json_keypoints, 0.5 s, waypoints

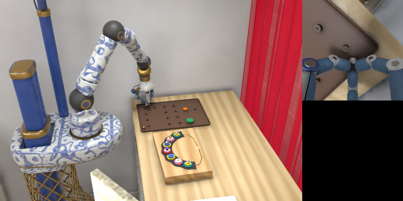R 373 268 869, 1 1 -100, -18 98 1, 10, tips 0 -13 133, 11 6 132, -12 7 132. Base. Camera 245 -1366 1871, 8 85 -52, 99 -12 -4
{"arm": {"points": [372.6, 266.8, 989.1, 376.0, 253.3, 868.9, 370.6, 282.8, 869.2], "thumb": [0.0, -12.6, 132.8], "index": [11.3, 6.3, 132.4], "middle": [-11.5, 6.7, 132.5]}, "base": [0.0, 0.0, 0.000]}

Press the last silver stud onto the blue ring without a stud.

{"arm": {"points": [372.8, 265.7, 974.9, 375.5, 256.7, 854.9, 371.7, 277.3, 855.1], "thumb": [0.0, -9.5, 131.4], "index": [7.7, 4.4, 130.4], "middle": [-7.6, 4.8, 130.4]}, "base": [0.4, 0.0, 0.000]}
